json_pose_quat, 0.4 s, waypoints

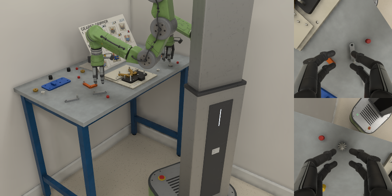R 478 -90 55, 0 0 -100, -68 73 0, 31, tips 19 -23 147, 18 23 147, -18 23 147, -18 -23 146. L 344 418 69, 1 -1 -100, -93 36 -1, 38, tips 19 27 146, 18 -27 146, -18 -27 146, -18 27 146. Base. Camera -1126 855 776, 79 -39 -48, -45 -90 -1
{"right": {"position": [0.478, -0.090, 0.055], "rotation": [0.000, -0.368, 0.930, 0.001], "gripper": 0.031, "thumb": [0.019, -0.023, 0.147], "index": [0.018, 0.023, 0.147], "middle": [-0.018, 0.023, 0.147], "ring": [-0.018, -0.023, 0.146]}, "left": {"position": [0.344, 0.418, 0.069], "rotation": [0.001, 0.565, -0.825, 0.007], "gripper": 0.038, "thumb": [0.019, 0.027, 0.146], "index": [0.018, -0.027, 0.146], "middle": [-0.018, -0.027, 0.146], "ring": [-0.018, 0.027, 0.146]}, "base": [0.000, 0.000, 0.000]}

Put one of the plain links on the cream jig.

{"right": {"position": [0.477, -0.090, 0.055], "rotation": [0.000, -0.368, 0.930, 0.000], "thumb": [0.019, -0.024, 0.147], "index": [0.018, 0.024, 0.147], "ring": [-0.018, -0.023, 0.147]}, "left": {"position": [0.311, 0.442, 0.048], "rotation": [0.001, 0.644, -0.765, 0.002], "index": [0.018, -0.028, 0.146]}}
